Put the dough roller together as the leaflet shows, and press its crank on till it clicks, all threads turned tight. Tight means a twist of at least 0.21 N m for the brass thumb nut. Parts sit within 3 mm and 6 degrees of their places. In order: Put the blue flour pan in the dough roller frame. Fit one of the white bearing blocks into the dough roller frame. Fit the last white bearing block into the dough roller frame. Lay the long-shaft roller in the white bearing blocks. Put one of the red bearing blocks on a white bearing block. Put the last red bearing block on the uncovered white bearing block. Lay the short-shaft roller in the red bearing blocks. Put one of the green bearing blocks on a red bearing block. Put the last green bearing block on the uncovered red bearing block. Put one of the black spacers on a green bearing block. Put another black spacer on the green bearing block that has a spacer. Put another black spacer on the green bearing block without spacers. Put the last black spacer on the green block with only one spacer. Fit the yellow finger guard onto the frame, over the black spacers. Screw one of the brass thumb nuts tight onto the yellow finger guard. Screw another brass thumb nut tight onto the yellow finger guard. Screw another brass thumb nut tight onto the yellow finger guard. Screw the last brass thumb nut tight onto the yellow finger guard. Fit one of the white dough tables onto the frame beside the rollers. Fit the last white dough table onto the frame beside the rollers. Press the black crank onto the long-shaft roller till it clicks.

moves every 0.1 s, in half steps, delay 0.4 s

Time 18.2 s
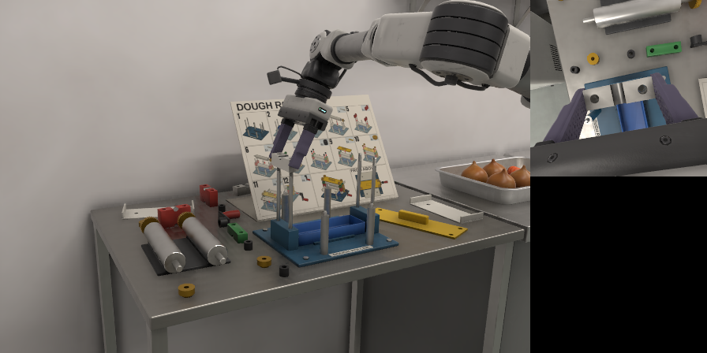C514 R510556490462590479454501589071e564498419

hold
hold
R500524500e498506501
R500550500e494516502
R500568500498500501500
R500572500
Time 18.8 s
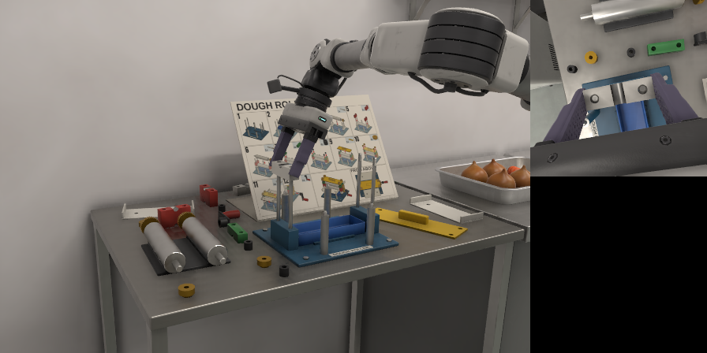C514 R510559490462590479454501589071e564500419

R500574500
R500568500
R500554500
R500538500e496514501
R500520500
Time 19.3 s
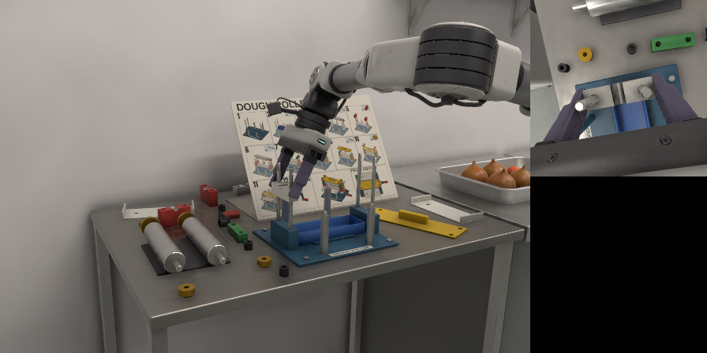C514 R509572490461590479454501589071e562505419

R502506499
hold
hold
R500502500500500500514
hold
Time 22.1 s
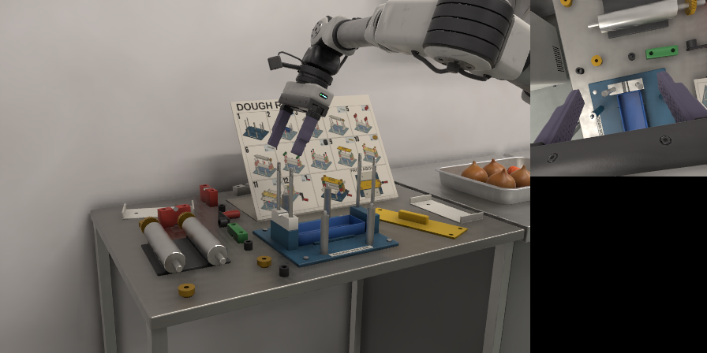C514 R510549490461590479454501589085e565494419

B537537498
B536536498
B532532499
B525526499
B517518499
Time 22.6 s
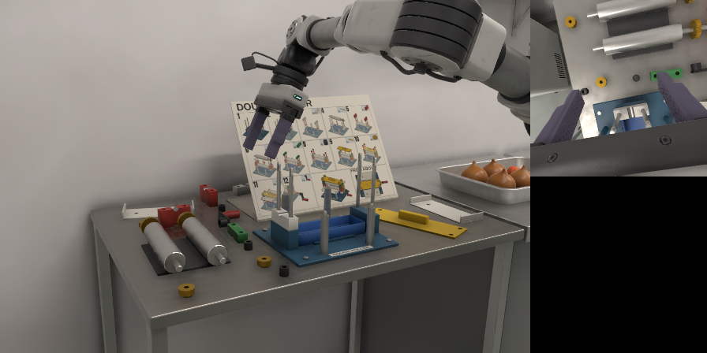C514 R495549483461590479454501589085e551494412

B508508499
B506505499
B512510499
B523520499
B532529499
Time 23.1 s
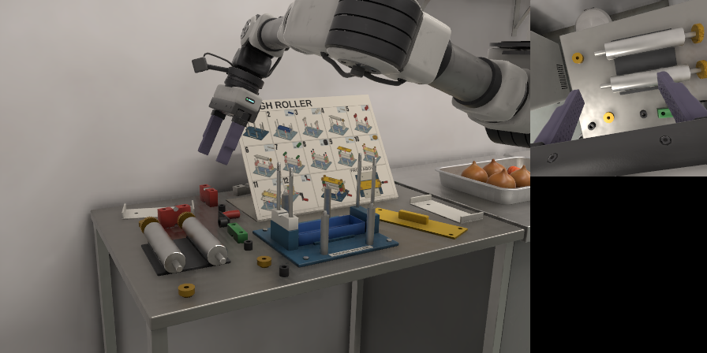C514 R476549473461590479455501589085e532494402

B538535498
B540537498
B539536498
B535531498
B527524498
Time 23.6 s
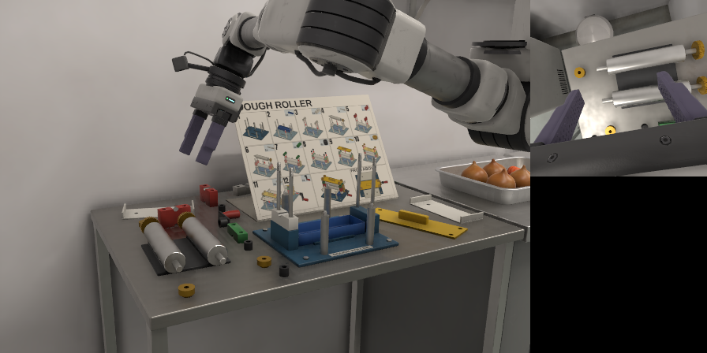C514 R466549469461590479455501589085e521494397

B517515499
B507506500
hold
hold
hold
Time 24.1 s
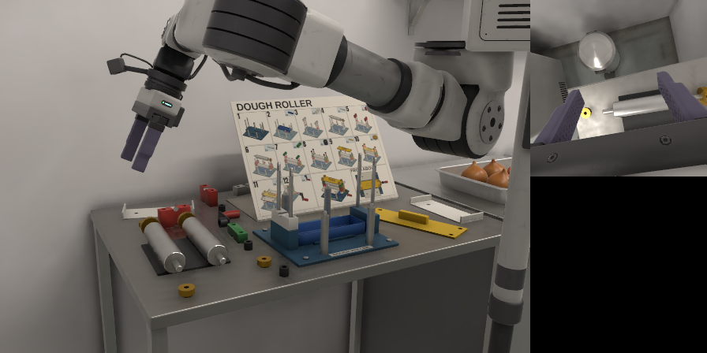C514 R442549460461590480456501590085e497494388

hold
hold
hold
R500498504502498499460
R498492524508488499460
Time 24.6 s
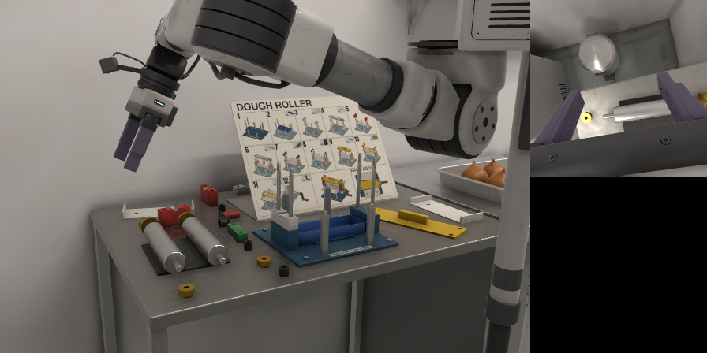C514 R441549459461590480456501590085e495494387

R500486551516474498460
R500484587528454496500
R501486613538438492462e458510582
R505488628541426489500e457510597
R507490634542418487500e462512599
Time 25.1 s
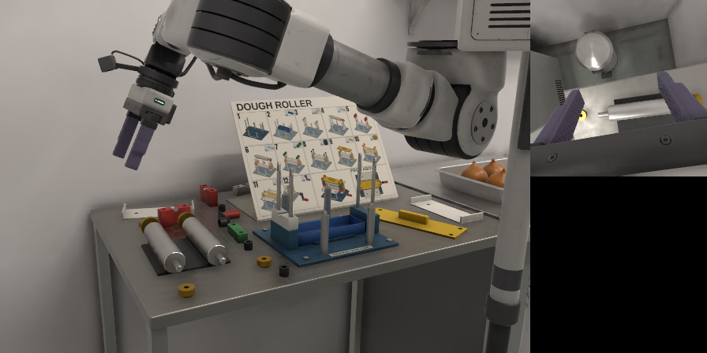C514 R441548462462591481450498587085e494495388

R511492634541414483500e467516602
R514496631537414480500e475520594
R519498625532414477500e481518594
R521500620529412474500e488518588
R524502617525412469500e493518586
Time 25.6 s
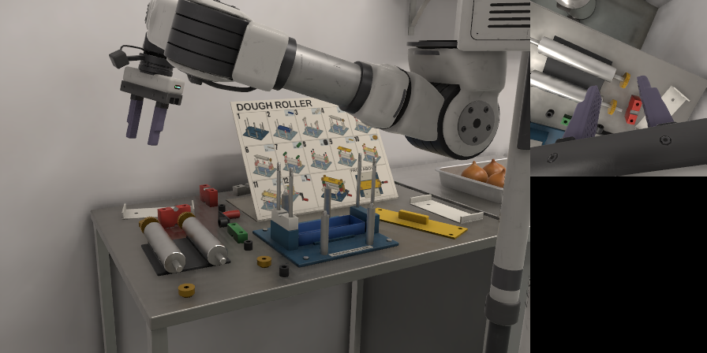C514 R441544493479598494409482537043e484497409

R525504614522412466500e497520584
R528508611517412464500e501520583
R531510608514412463500
R536514604511414460500
R539518599507416457500
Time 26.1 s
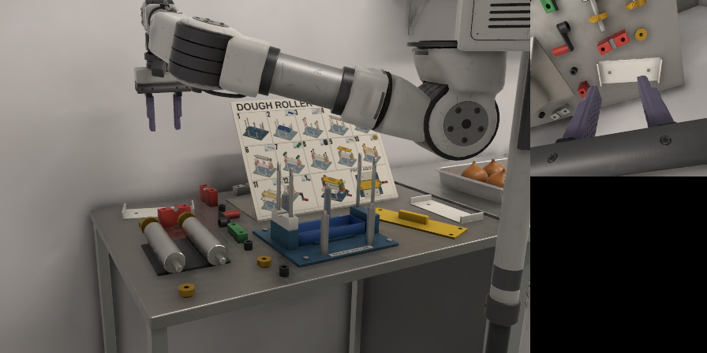C514 R447544525500599512409505458043e480502434

R541522594504418454500e508528561
R541526589500424453500e512528555
R538526575499436456500e510526545
R535526560497448463500
R525522540497462474500
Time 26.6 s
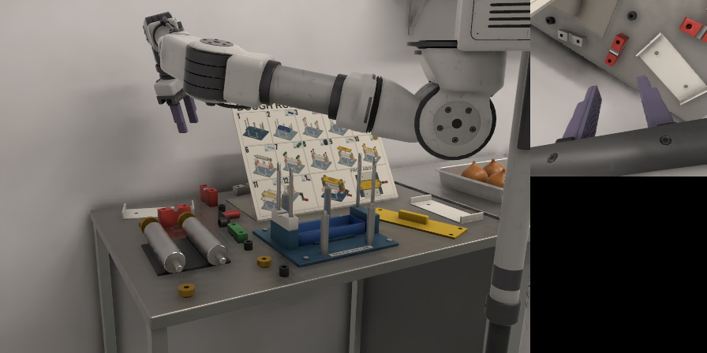C514 R455548553520594529472534410043e481509454

R519514527498474482500
R509508514
R502502506501496497500
hold
R499500498
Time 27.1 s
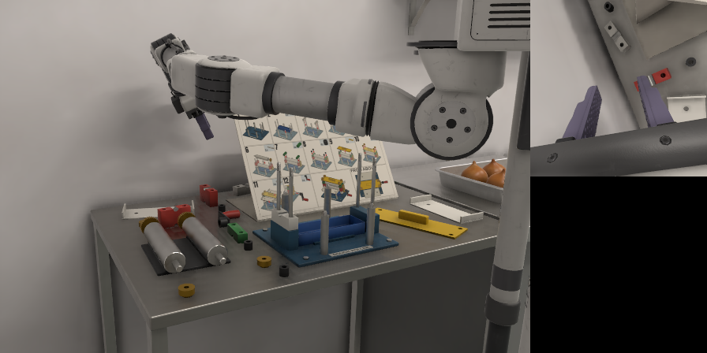C514 R464554569532586540529531409043e483515465

R500498500500500500506
R501482504498494494500
R506472511498484488500
R517496522496470478500
R525536533494460466500
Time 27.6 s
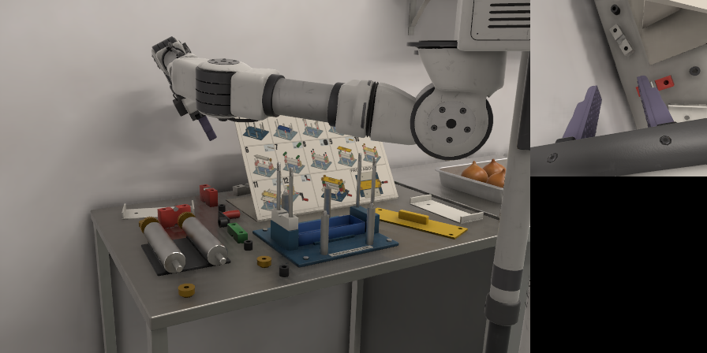C514 R465555570533585541533530411043e483517465

R535576543491458463500e503548509
R542596544491460465500e502552510
R544592537494470472500
R541580530495478481500
R539568526498486488500
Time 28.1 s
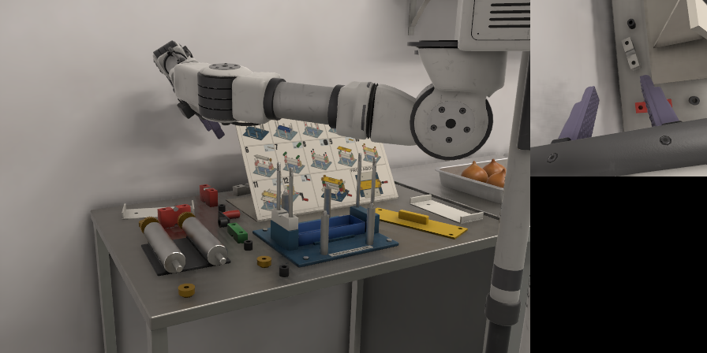C514 R469557576539580546558518420049e484519467

R539560524499492492500
R532550518499496496500
R526540514499498498500
R514522508
hold
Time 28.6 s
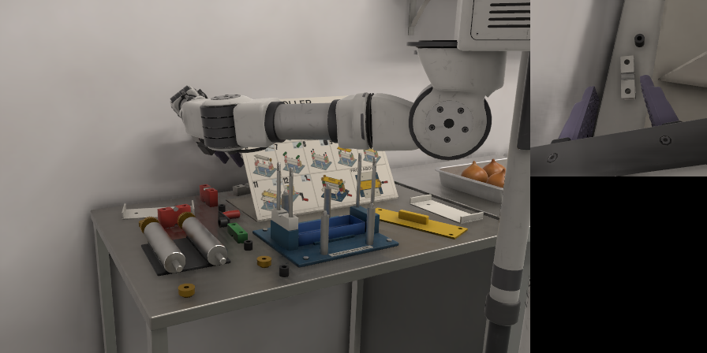C514 R480578585543574552576501435049e485532470

hold
hold
R500524500
R500550500e505520507
R501558502e507524508
R498546501e507520506
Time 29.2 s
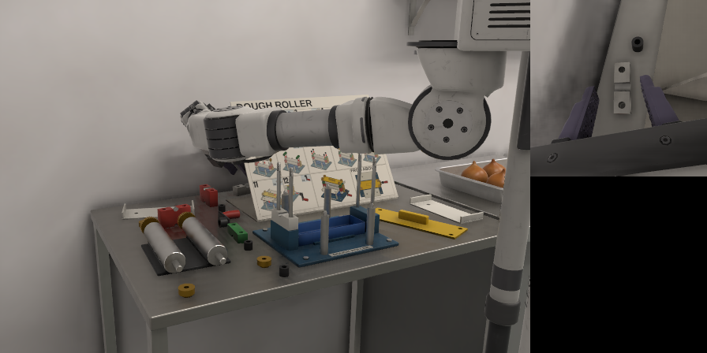C514 R484585587544574552577500436049e486537471

R500528500
hold
hold
hold
R500498500500500500460
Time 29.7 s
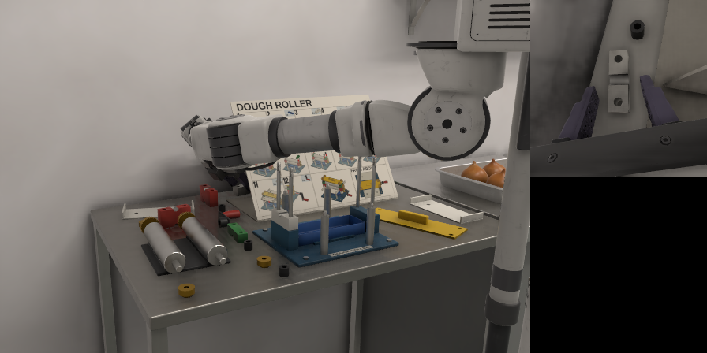C514 R484595587544573552576500436049e488541472

R500500500500500500460
R500500500500500500460
hold
hold
R500500500500500500463
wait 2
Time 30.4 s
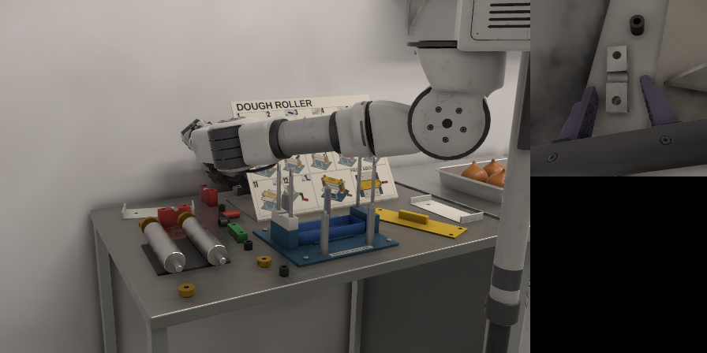C514 R484596587544573552577500436049e488542473

R497490497
R493472492500502500500
R480458480499504503500
R465458464498508505500
R452460452498510507500
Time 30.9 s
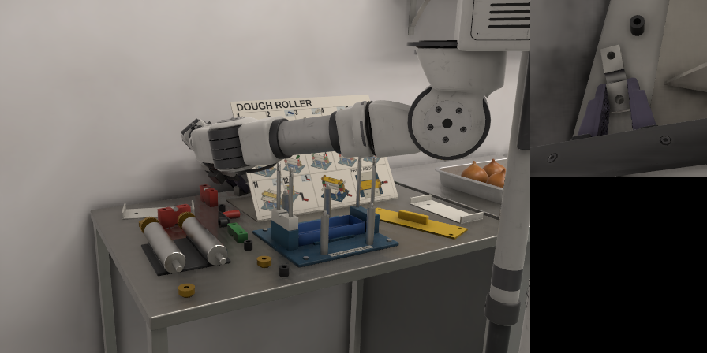C514 R484596587544574552577500436021e488542473

R449460448498510507500
R451458448498510507500e484468474
R454458451498512507500e488466479
R459454447498512507500e487466475
R465444438496514508500
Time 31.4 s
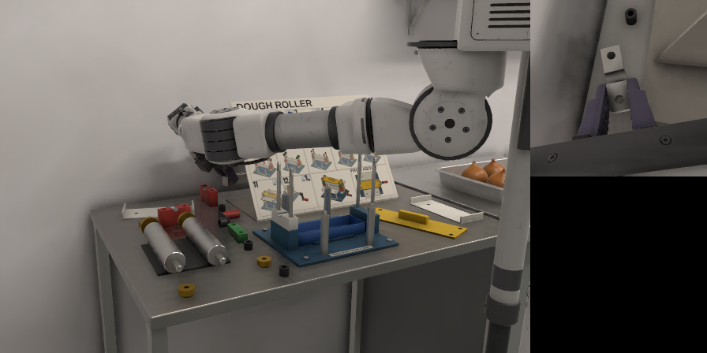C514 R476586579543576549573502431021e485537468

R476432424496516508500
R497420410497520510500
R517420406495522510500
R531430416495522510500e488452432
R539448432495522508500e494460444
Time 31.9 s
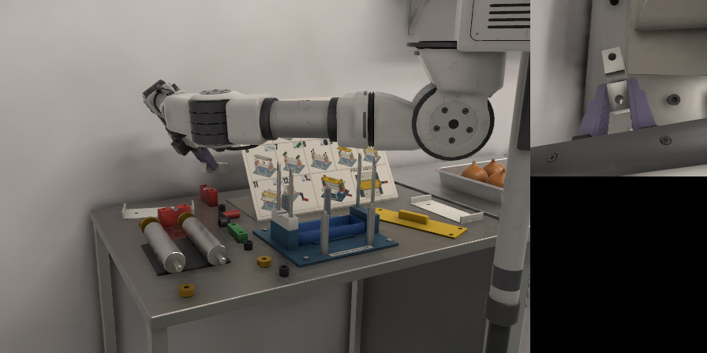C514 R465573564543580542564506424021e481529460

R541460449494522507500e500468460
R548470457495526508500e500474477
R558476460493532511500e502472482
R577480461492544512500e503472497
R599484461489556510500e504476511
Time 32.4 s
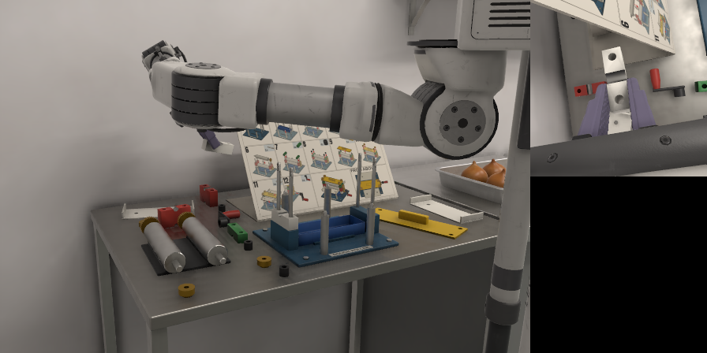C514 R471556543542585531548508413021e478518442

R614488462488566509500e505480526
R619490465487570505500e507482536
R620490466485570501500e508488550
R620490466484570497500e510494562
R620490466484570491500e517476564
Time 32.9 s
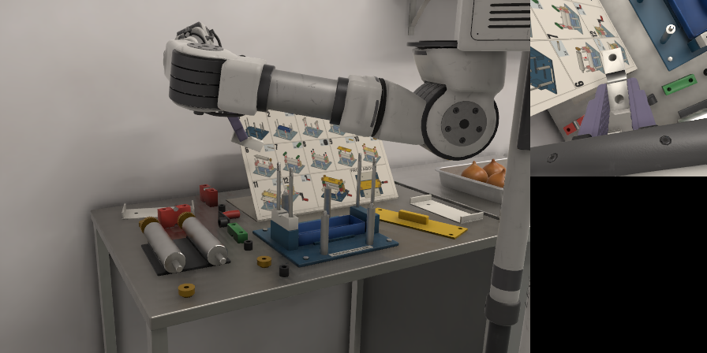C514 R491550532541591508511504401021e478511439

R620490468484568485500e521476569
R619490469482564481500e523490573
R615492470483562476500e526496576
R603498473485554476500e527492569
R589508480485542478500e522510560
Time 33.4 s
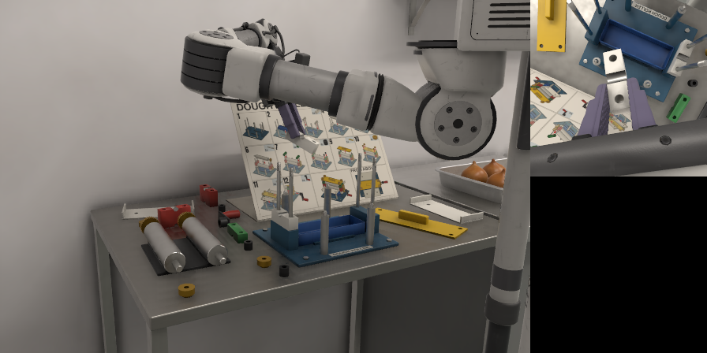C514 R522548523537589471450493414021e481506451

R567516486489530483500e516526549
R546518492493520488500e511528536
R526514497497510492500e508516521
R511506500499504496500
hold
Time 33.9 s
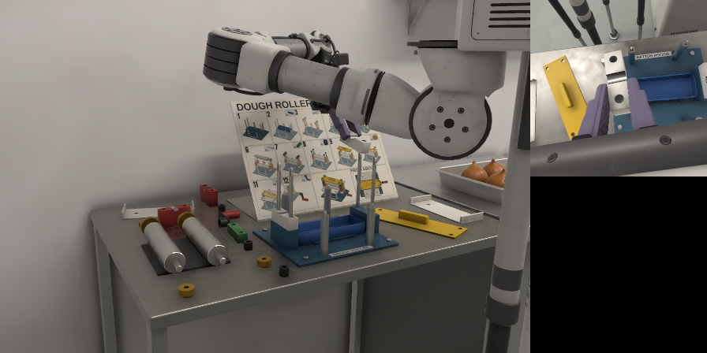C514 R548548517532576443415497448021e487504469

hold
R500500500
hold
hold
R500502500
hold
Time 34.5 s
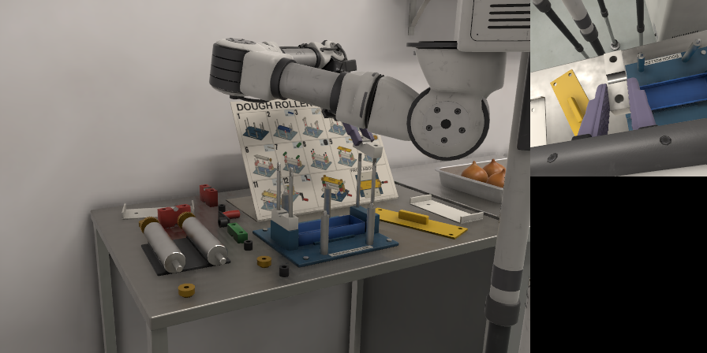C514 R553550516531573439411500454021e489508475

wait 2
R500498500494500496500
R501496502488500492500
R501496502484500491500
R501496502484500491500
R500496500486500492500
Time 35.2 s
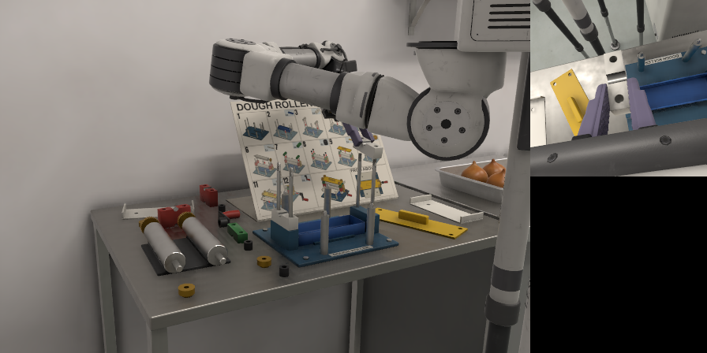C514 R553550516531573439411500454021e489509475

R498496501489500493500
R500498500492500496500
R501500502
hold
hold
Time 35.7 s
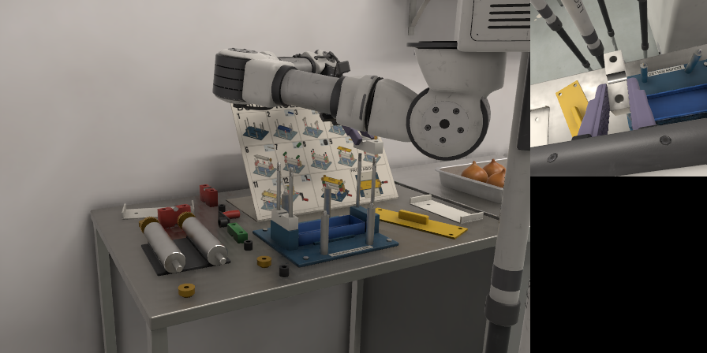C514 R553549516536562430411501454021e490512478

R499508498
R499516498
R499518498
R500518500502500499500
R500518500
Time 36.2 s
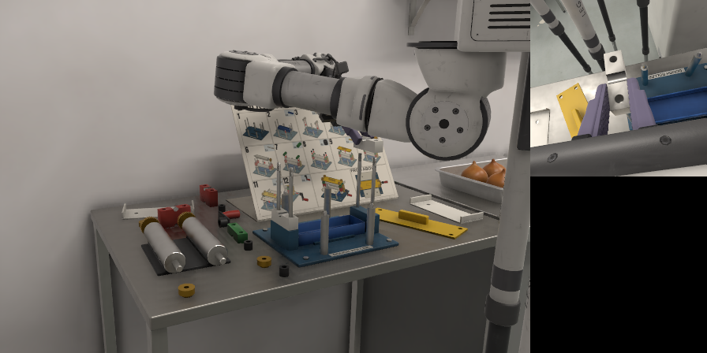C514 R553549517537560429411501454021e490513479

R500520500
R500522500e501504504
R500522500
R500512500
hold
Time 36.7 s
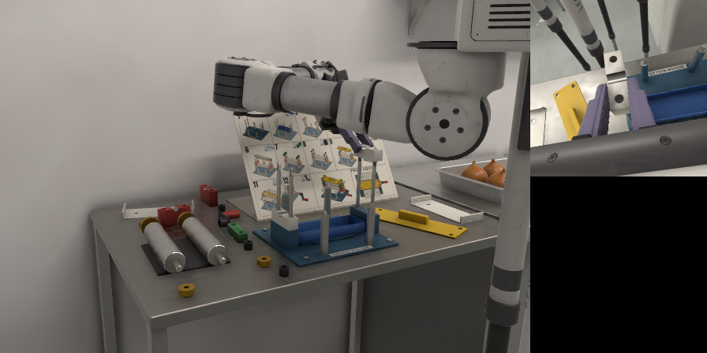C514 R553554516537560429411501454021e490516478

hold
R500526500
R500552500
R500568500
R500572500
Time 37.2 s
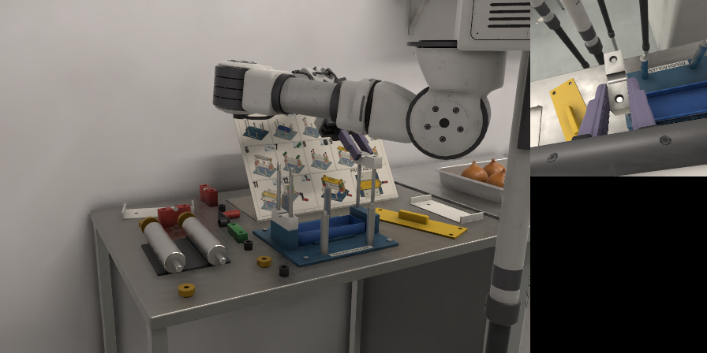C514 R553557516537560429411501454021e490517478

R500572500e504536505
R500568500e504532505
R500556500e504524505
R500540500
R500518500
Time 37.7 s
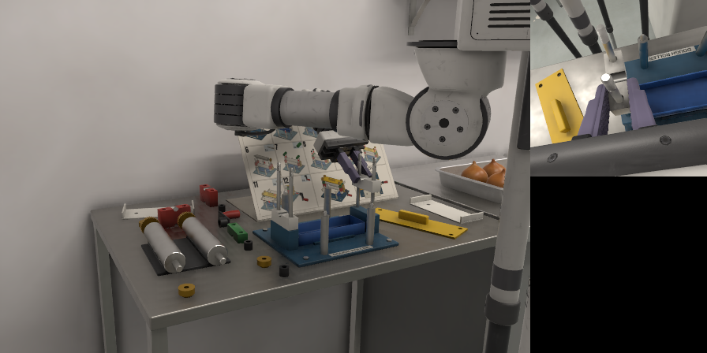C514 R553572516537560429411501454021e490525479

hold
R500500500
hold
R500500500500500500537
hold
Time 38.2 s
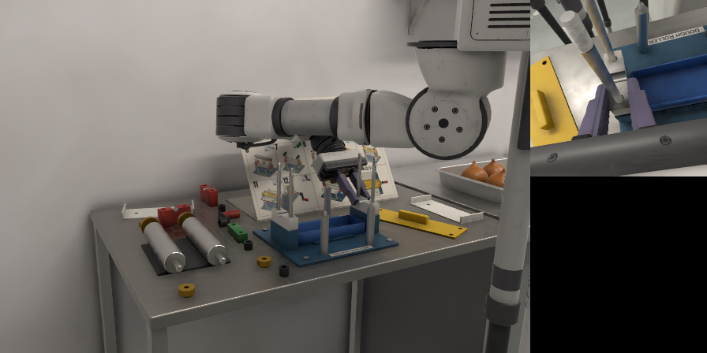C514 R553583516537560429411501454021e490531480

hold
hold
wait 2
R500496500
R500470500
R500440500
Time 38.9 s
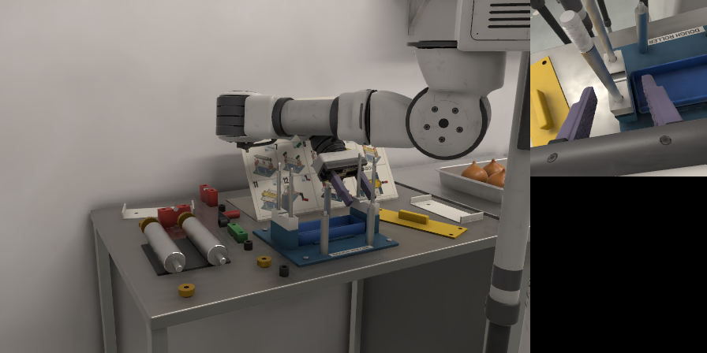C514 R553583516537560429411501454058e490531480

R500420500
R501412497e497450497
R500408500e498448494
R500410500e501452497
R499418496e500456496
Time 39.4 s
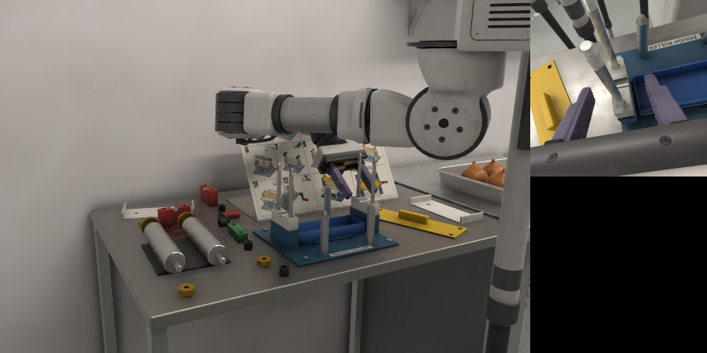C514 R553576516537560429411501454058e490528479

R494426489502500499500e497456486
R480440463510502503500
R462454433516502509500
R440470413524500513500e462444380
R422484405529500515500e468432350
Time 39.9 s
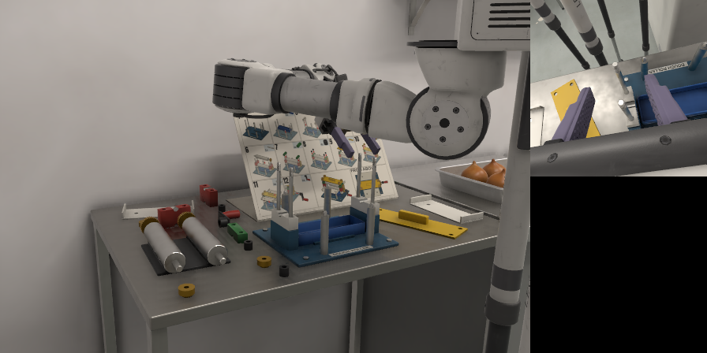C514 R553554516537560430411501454058e489515478

R408494406533502515500e475452334
R397504412534502517500e490462329
R387514424534502517500e504474332
R382522435535500519500e521478337
R376530448537502518500e530494350
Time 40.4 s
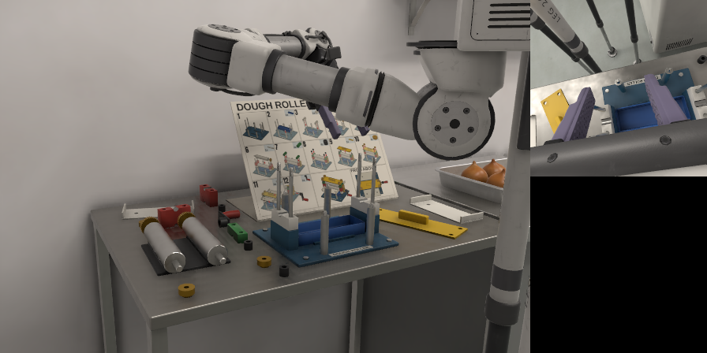C514 R541543499531574441411502455058e482502453

R373538457535502519500e528522368
R373550472532502518500e529524393
R375562484532502516500e528526415
R383576494527502516500e517544436
R394586503525500514500e504564460
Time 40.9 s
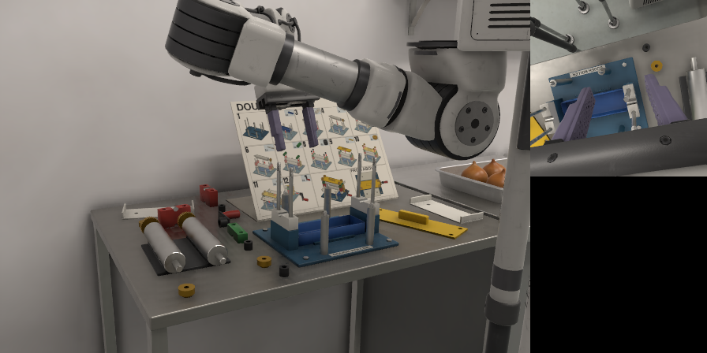C514 R513547480517593468410502456058e484496410

R420594508519500510500e498564477
R446592509514500508500e495572487
R471576509e493564494
R488554507503500503500
R497528503
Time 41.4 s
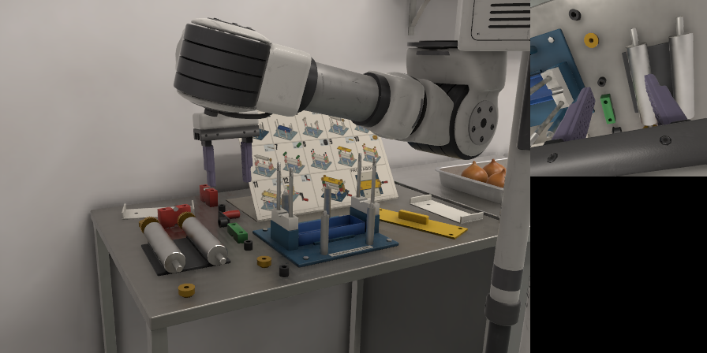C514 R482564475504600493409501458058e490506390

R501510502
hold
hold
R494520517
R486538533
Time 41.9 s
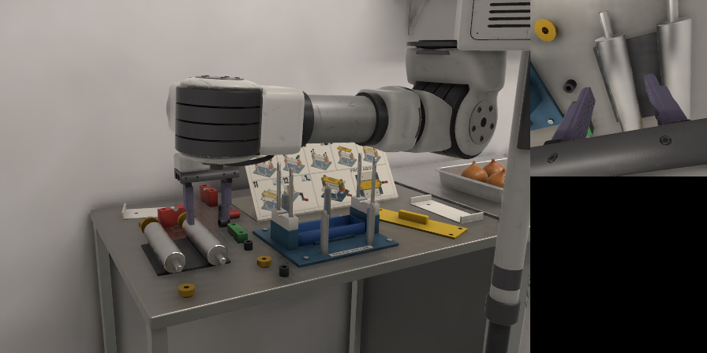C514 R474580477500600500409500458058e489519388

R482552543
R483554540
R490550525500500500500
R495542510e495516510
R498526501
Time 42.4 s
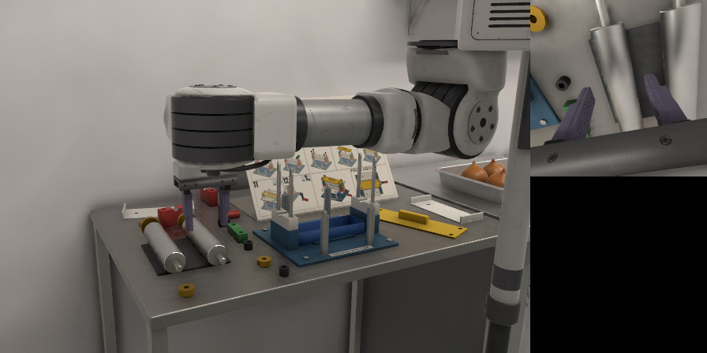C514 R472586481500600500409500458058e487521391

hold
R500500500
hold
R500498500500500500460
R500498500500500500460
